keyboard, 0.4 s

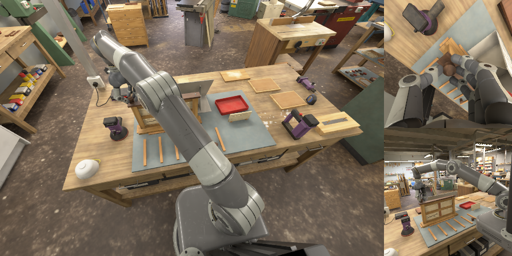R -348 543 614, 0 100 0, 55 0 84, 26, tips 0 -23 175, 30 15 176, 0 27 179, -30 15 176. Base. Head -11 53. Camera 846, 0 80 60, 100 0 0

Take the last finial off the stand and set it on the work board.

> d1 s1 q42 x15 thumb 0 -1 1 index 0 1 1 ring 0 1 1
